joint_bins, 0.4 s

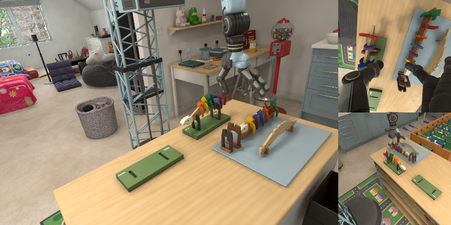R joints -5 66 -9 99 33 15 -41, 700 -17 183, 3 1 -100, 98 20 3, 58, tips 0 -42 176, 30 124 157, 0 39 178, -30 124 157. Torso joints 925. Camera 1201 -792 542, -71 55 -44, 65 75 -10

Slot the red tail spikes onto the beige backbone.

91 150 105 90 153 153 174 97 128 128 128 128 128 128 128 128 128 128 128 128 129
